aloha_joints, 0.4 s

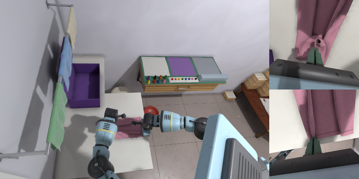R joints 79 -8 -103 50 -97 70 -18, 471 59 35, -3 1 -100, 98 -20 -3, 3. L joints 70 28 -71 57 -115 79 -74, 566 272 59, 2 1 -100, -98 20 -2, 3. Torso joints 511. Base. Camera 172 377 1139, 50 -28 -82, -31 -94 13
[1.220, 0.490, -1.235, 1.003, -2.005, 1.386, -1.292, 0.02, 1.381, -0.132, -1.803, 0.871, -1.701, 1.220, -0.307, 0.03, 0.511, 0.000, 0.000, 0.000]

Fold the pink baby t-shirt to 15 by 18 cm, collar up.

[1.203, 0.463, -1.237, 0.946, -2.019, 1.316, -1.316, 0.02, 1.361, -0.162, -1.778, 0.767, -1.655, 1.242, -0.399, 0.01, 0.511, 0.000, 0.000, 0.000]
